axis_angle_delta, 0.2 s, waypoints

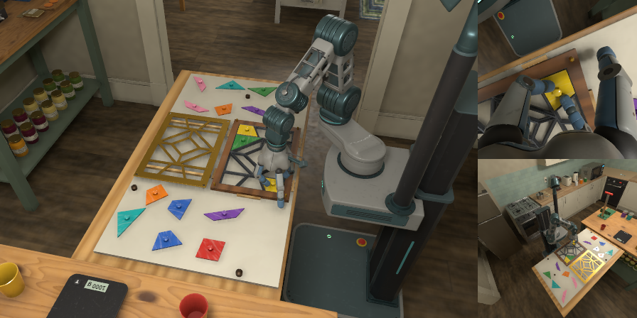R 336 129 892, 0 0 -100, 92 39 0, 21, tips 0 -19 156, 98 0 156, 0 20 156, -98 0 155. Base. Camera 242 1056 1894, 16 -70 -70, -98 -22 0

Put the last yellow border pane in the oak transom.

position: 0.0 -0.1 1.2; rotation: 0.06 0.28 -0.96 0.9; gripper: 2.4; thumb: 0.0 -0.2 0.0; index: 0.0 0.0 0.0; middle: 0.0 0.2 0.0; ring: 0.0 0.0 0.0
base: 0.0 0.0 0.0
